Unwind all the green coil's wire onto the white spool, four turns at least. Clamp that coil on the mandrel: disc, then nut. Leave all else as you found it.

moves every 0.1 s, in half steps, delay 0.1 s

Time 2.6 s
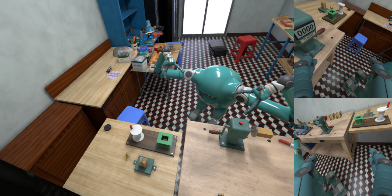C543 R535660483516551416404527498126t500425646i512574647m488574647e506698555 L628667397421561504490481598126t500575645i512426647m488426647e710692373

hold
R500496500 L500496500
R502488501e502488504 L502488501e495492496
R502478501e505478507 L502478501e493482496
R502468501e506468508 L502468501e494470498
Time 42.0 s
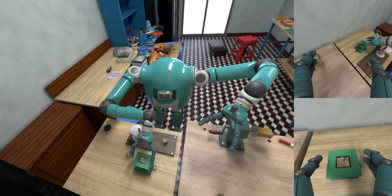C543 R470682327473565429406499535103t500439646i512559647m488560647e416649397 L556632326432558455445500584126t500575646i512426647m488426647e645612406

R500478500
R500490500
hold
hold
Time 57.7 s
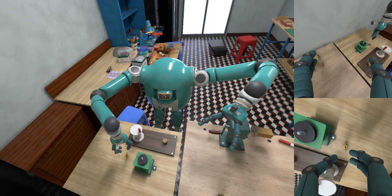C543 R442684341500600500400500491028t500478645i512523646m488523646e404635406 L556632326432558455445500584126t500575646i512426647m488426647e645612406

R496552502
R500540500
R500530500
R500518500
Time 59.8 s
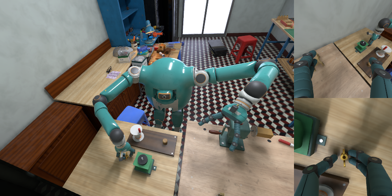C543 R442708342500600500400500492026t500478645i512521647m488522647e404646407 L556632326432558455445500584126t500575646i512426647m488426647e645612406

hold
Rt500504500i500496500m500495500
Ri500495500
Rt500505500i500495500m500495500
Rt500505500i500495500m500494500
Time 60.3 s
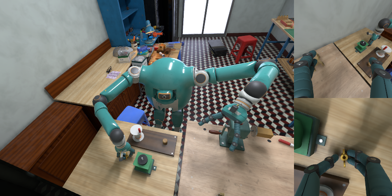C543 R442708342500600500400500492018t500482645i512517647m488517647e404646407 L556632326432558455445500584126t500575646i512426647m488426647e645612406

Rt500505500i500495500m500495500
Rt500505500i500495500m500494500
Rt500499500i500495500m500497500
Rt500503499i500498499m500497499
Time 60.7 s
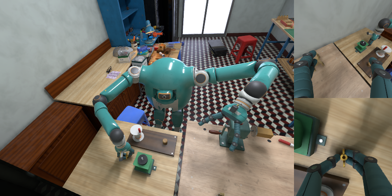C543 R442708342500600500400500492011t500485646i512512647m488513647e404646407 L556632326432558455445500584126t500575646i512426647m488426647e645612406

Rt500509496i500494497m500493497
Rt500516493i500491495m500489495
Rt500517492i500489495m500488494
R500498500t500515493m500488495
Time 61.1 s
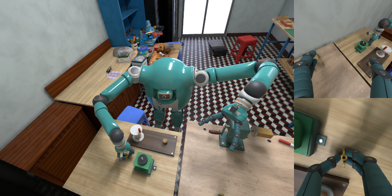C543 R442708342500600500400500492007t500487645i512511646m488512646e404646407 L556632326432558455445500584126t500575646i512426647m488426647e645612406

R500492500
R500480500t500514494m500488495
R500470500
R500462500
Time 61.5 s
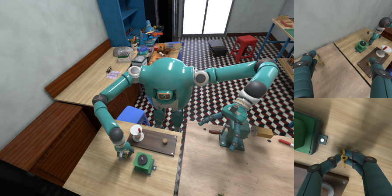C543 R442704342500600500400500492006t500488644i512511646m488512646e404644407 L556632326432558455445500584126t500575646i512426647m488426647e645612406

R499460502
R500466500
R500478500
R500488500
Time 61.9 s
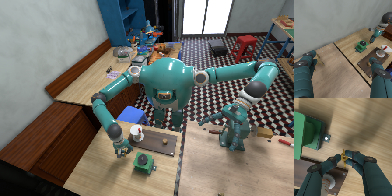C543 R442697342500600500400500492006t500488645i512511646m488512646e403641407 L556632326432558455445500584126t500575646i512426647m488426647e645612406

hold
hold
hold
R500492500
R500482500
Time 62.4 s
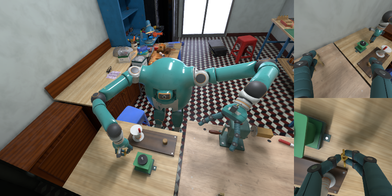C543 R442696342500600500400500492006t500488645i512511646m488512646e403641407 L556632326432558455445500584126t500575646i512426647m488426647e645612406

R500466500
R504452498
R513440493
R527436486
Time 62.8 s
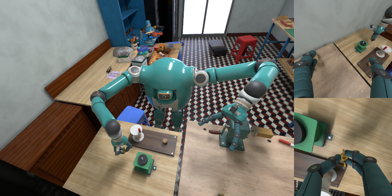C543 R443686341500600500400500492006t500488645i512511646m488512646e405636405 L556632326432558455445500584126t500575646i512426647m488426647e645612406

R545442477500500503500
R561452470
R570466464501500506500
R573478461501500506500
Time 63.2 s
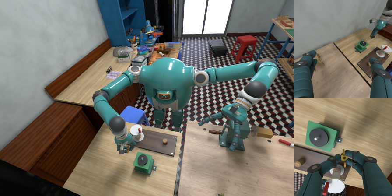C543 R455675335497600500400497492006t500488645i512511646m488512646e416630397 L556632326432558455445500584126t500575646i512426647m488426647e645612406

R573490461499500504500
R565498465499500504500
R547508474
R531514484499500502500
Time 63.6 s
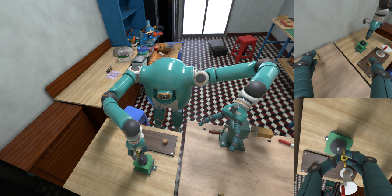C543 R468674328494600500400494492006t500488645i512511646m488512646e428628390 L556632326432558455445500584126t500575646i512426647m488426647e645612406

R515516491
R504512498
R500510500
hold
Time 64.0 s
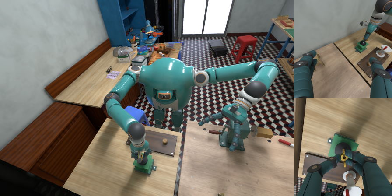C543 R471678327494600500400494492006t500488645i512511646m488512646e433630389 L556632326432558455445500584126t500575646i512426647m488426647e645612406

R500504500
hold
hold
hold
R499502502
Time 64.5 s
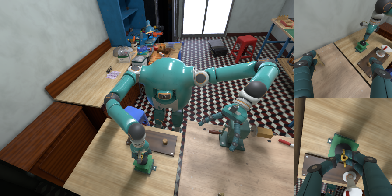C543 R471678327494600500400494492006t500488645i512511646m488512646e433630389 L556632326432558455445500584126t500575646i512426647m488426647e645612406

R499504502
R499506502503500500500
R500508500
R500512500
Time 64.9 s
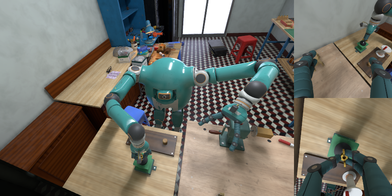C543 R470679327494600501400494492006t500488645i512511646m488512646e433631388 L556632326432558455445500584126t500575646i512426647m488426647e645612406

R500514500
R500516500
R500516500
R500514500
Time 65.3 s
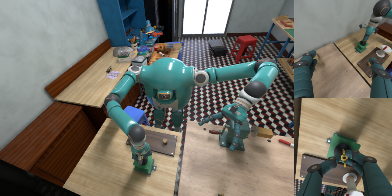C543 R470682327494600501400494492006t500488645i512511646m488512646e433632388 L556632326432558455445500584126t500575646i512426647m488426647e645612406

R500510500500504500500
R498506499500518500500
R498502499500532500500
R498502499500538500500i500491497m500487494
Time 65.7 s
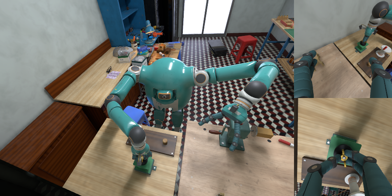C543 R470684327494600501400494505006t500488645i512510645m488512646e433633388 L556632326432558455445500584126t500575646i512426647m488426647e645612406

R498502499500540500500
R498502499500540500500
R500502500500540500500
R500502500500540500500
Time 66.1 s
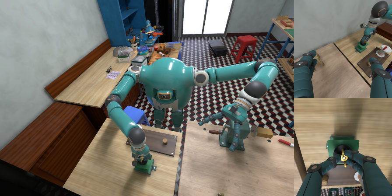C543 R470684326495600503405494530006t500488645i512510646m488512646e433633388 L556632326432558455445500584126t500575646i512426647m488426647e645612406

R498502499500538500500
R498502499501538498500
R500502500501538498500
R500502500500524500500t500512495i500494498m500488495
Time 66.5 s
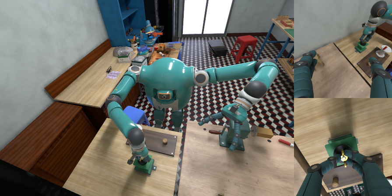C543 R470684326496600504419494559006t500488645i512509646m488512646e434633388 L556632326432558455445500584126t500575646i512426647m488426647e645612406

Rt500513494i500493497m500487494
Rt500514494
R500502500500500500500i500492497
Rt500511496i500494498m500490496
R499500502t500504499i500498500m500496499
R499496502498500499500t500499500i500501500m500501500
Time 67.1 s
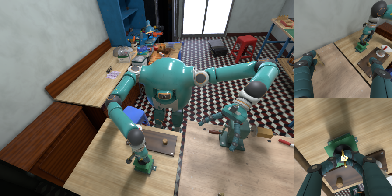C543 R470684326496600504422494562007t500487645i512510646m488512646e434633388 L556632326432558455445500584126t500575646i512426647m488426647e645612406

R499494502497500497500t500498500i500502500m500502500
R496490502495498496500t500497499i500503499m500503499
R482490493497494497500t500497500i500504500m500504500
R466492488497488497500t500488500i500514500m500512500
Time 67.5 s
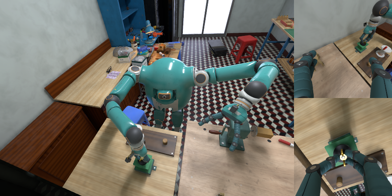C543 R468682326498600502420497560014t500483645i512513646m488515646e431633389 L556632326432558455445500584126t500575646i512426647m488426647e645612406

R457496496497486497500t500487500i500515500m500513500
R456500510497486497500t500491500i500511500m500510500
R462502528498486499500t500497500
R473502540500486500500t500501500
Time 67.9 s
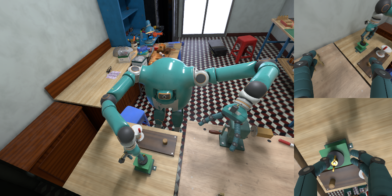C543 R461682327500600500415500553041t500469646i512526646m488527646e426633391 L556632326432558455445500584126t500575646i512426647m488426647e645612406

R494502542500486500500
R515500538501486498500
R532500524503484500500t500503499
R542500506502484501500
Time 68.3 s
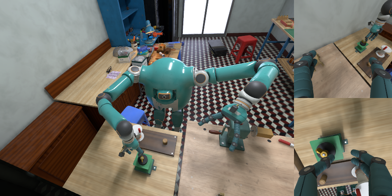C543 R460682335500600500410500544039t500471645i512527646m488528646e418634396 L555632326432558455445500584126t500575646i512426647m488426647e645612406

R543500486500486500500
R534502468500486500500t500498501
R517502457500486500500t500496501
R500500453500486500500
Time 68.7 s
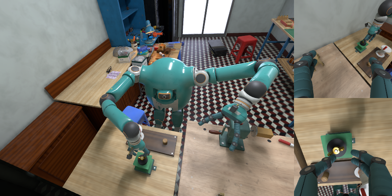C543 R468682330500600500405500532037t500473645i512527646m488528646e426633391 L556632326432558455445500584126t500575646i512426647m488426647e645612406

R479500457498486499500t500496501
R464500468497486500500
R456500487499486502500
R457500506500486500500
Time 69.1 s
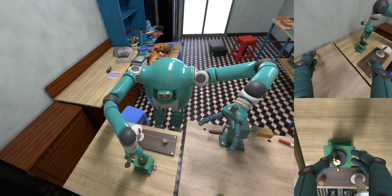C543 R462682323500600500402500522043t500467646i512527646m488528646e429633390 L556632326432558455445500584126t500575646i512426647m488426647e645612406

R465502523500486500500t500503500
R478502536500486500500
R498502540500486500500t500505499
R518500538500486500500t500504499
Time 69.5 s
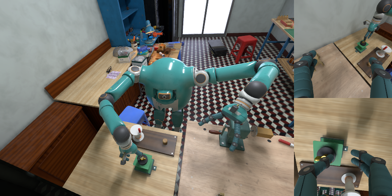C543 R457682328500600500401500513041t500469646i512527646m488528646e422633393 L556632325432558455445500584126t500575646i512426647m488426647e645612406

R535500523502486501500
R543502507502486501500
R544502487500484500500
R537502471500484500500t500497500
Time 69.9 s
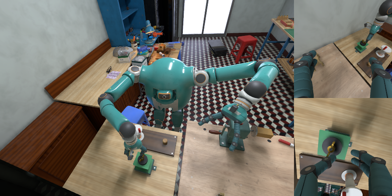C543 R464682332500600500400500502036t500475645i512527646m488528646e421634394 L556632326432558455445500584126t500575646i512426647m488426647e645612406

R521500458500486500500
R502500453500488500500t500496501
R481500456498486499500t500497501
R467500468498486499500
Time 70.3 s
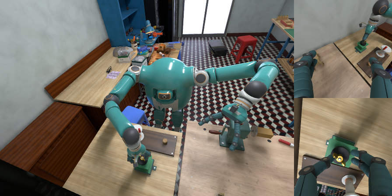C543 R467683324500600501400500491040t500470646i512527646m488528646e431633389 L556632326432558455445500584126t500575646i512426647m488426647e645612406

R457500486499486502500
R456500503499486502500
R465502521500488500500t500503499
R479502535500486500500t500504499
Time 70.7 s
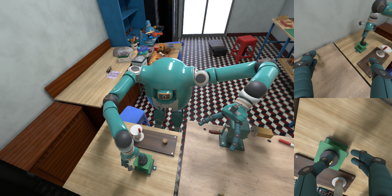C543 R459682321500600500402500480043t500467646i512527646m488528646e430633389 L556632326432558455445500584126t500575646i512426647m488426647e645612406

R498500540500486500500t500504499
R517500540500486500500t500503500
R534502528502484501500t500501500
R542502511502484501500
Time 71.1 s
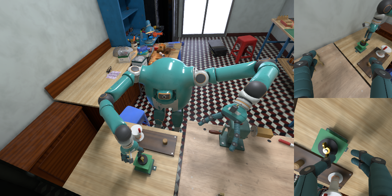C543 R460683329500600500405500469036t500474645i512527646m488528646e422633393 L555632326432558455445500584126t500575646i512426647m488426647e645612406

R544502490500486500500t500497501
R540500473500486500500
R524500461500486500500t500496501
R508500452498486499500t500496500
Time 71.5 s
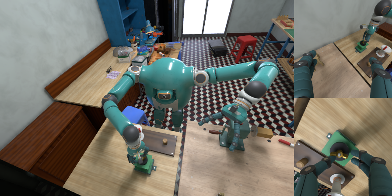C543 R468683325500600500409500459039t500472646i512527646m488528646e431633389 L556632326432558455445500584126t500575646i512426647m488426647e645612406

R487500456498486499500t500498500
R468500466500486500500
R460500483500488500500
R459500500499486502500t500503500
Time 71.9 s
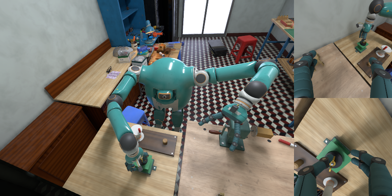C543 R464683318500600500414501449043t500467646i512527646m488528646e436632387 L556632326432558455445500584126t500575646i512426647m488426647e645612406

R464502519499486502500t500504499
R475502534500486500500t500505499
R494502542500486500500
R513502541500486500500t500502500
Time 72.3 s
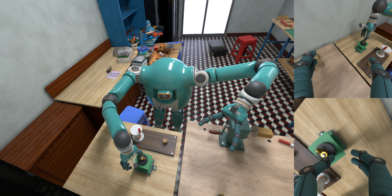C543 R459683323500600499419500441037t500473645i512527646m488528646e426633391 L555632325432558455445500584126t500575646i512426647m488426647e645612406

R533502529502486501500
R543502514502486501500t500498501
R546500494500484500500t500496501
R542500477501484498500t500495501
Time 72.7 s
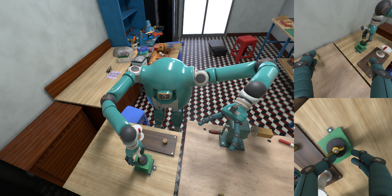C543 R466683327500600500427500432036t500474645i512527646m488528646e428633390 L556632326432558455445500584126t500575646i512426647m488426647e645612406

R528500463500486500500t500495501
R511500458498488499500
R501500470
R497500487500498500500
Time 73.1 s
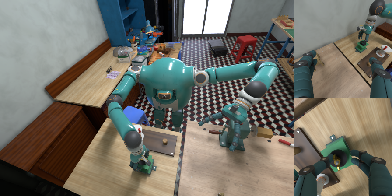C543 R470683320501600500433501426042t500468646i512527646m488528646e436633387 L556632326432558455445500584126t500575646i512426647m488426647e645612406

Rt500502499
R500500500499500502500t500503499
R500500500t500504499
hold
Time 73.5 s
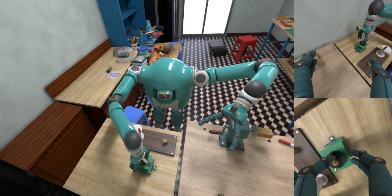C543 R470683319500600500433500426042t500468646i512527646m488528646e438632387 L556632326432558455445500584126t500575646i512426647m488426647e645612406

R499500502t500501499i500498500m500497500
R499502514t500508498i500496499m500495499
R498504527t500517495i500489497m500489497
R499506536t500525492i500483495m500483495
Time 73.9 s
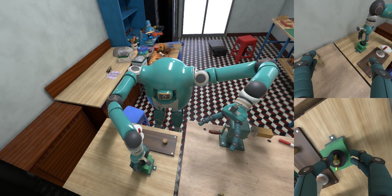C543 R470683321500600500433500426034t500473645i512524646m488525646e436633387 L556632326432558455445500584126t500575646i512426647m488426647e645612406

R499506533t500525490i500481494m500481494
R496506520
R495504506t500487507i500510505m500510505
Rt500483508i500514506m500512505
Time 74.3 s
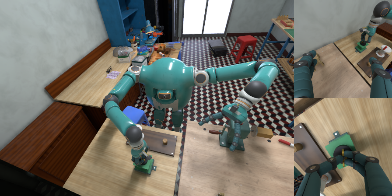C543 R470684327500600499433499426001t500492639i512509641m488511642e429634390 L556632326432558455445500584126t500575646i512426647m488426647e645612406

Rt500490506i500507504m500507504
Rt500502500i500498500m500498500
Rt500508498i500494499m500495499
Rt500503500i500498500m500498500
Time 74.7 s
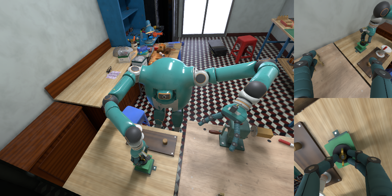C543 R469684327500600500433500426018t500482645i512517646m488518646e429634390 L556632326432558455445500584126t500575646i512426647m488426647e645612406

Rt500498501i500497501m500497501
Ri500497501m500497501
Ri500496500m500496500
Ri500495500m500495500
Ri500495500m500495500
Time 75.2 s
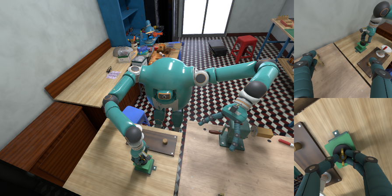C543 R470684327500600500433500426014t500481646i512512647m488513647e429634390 L556632326432558455445500584126t500575646i512426647m488426647e645612406

Ri500495500m500495500
Ri500500499m500495500
Rt500507498i500494498m500495498
Rt500518493i500486494m500487494
Rt500522490i500482492m500484492
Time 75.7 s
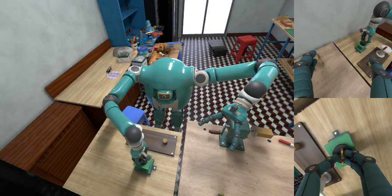C543 R469684327500600500433500426009t500483645i512510647m488508647e429634390 L556632326432558455445500584126t500575646i512426647m488426647e645612406

R502500501500504500500m500485492
R500500500500526500500i500482492m500484492
R500500500500550500500
R500500500501574498500i500483492
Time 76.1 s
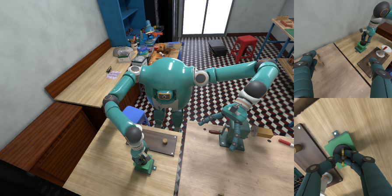C543 R470684327500600500427500431006t500485645i512508646m488507646e429634390 L556632326432558455445500584126t500575646i512426647m488426647e645612406

R500500500501592498500
R500500500500600500500
R500500500500600500500
R500500500501602498500t500521490i500483491m500482491
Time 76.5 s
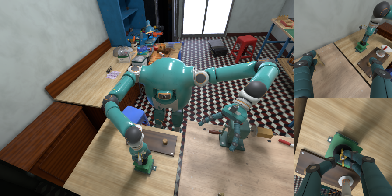C543 R470685327500600500401500488006t500485645i512508646m488508646e429634390 L556632326432558455445500584126t500575646i512426647m488426647e645612406

R500500500501602498500t500523488i500482490m500479489
R502500501502602501500t500526486i500482490m500475486
R503502503502600501500t500526486i500488495m500471484
R503506503501600498500t500519490i500489495m500467481
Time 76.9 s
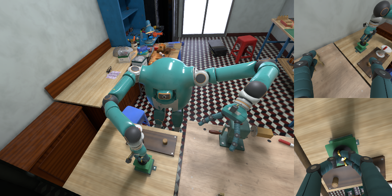C543 R469684326500600499420500559000t500491642i512500643m488512648e429633390 L555632326432558455445500584126t500575646i512426647m488426647e645612406

R503506503501602498500
R504506501503602500500
R506506499503602500500m500469481
R504506498501602498500
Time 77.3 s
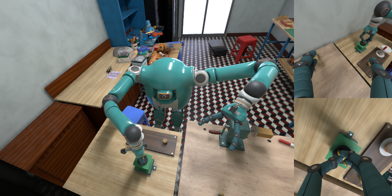C543 R469684327500600499481501598000t500491642i512500643m488511648e429634390 L555632326432558455445500584126t500575646i512426647m488426647e645612406

R504506498501602498500
R504504495503602497500
R504506495503598497500t500518491i500490495m500467480
R501506496501582498500e504510498
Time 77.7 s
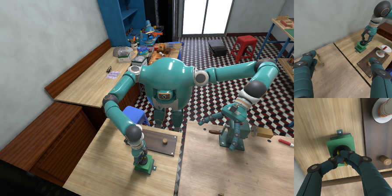C543 R469684327500600500561500580000t500491642i512500643m488512648e429634390 L556632326432558455445500584126t500575646i512426647m488426647e645612406

R501506496501558498500i500491495m500468481
R499506494501532498500m500470483
hold
R499506494498506499500i500493496
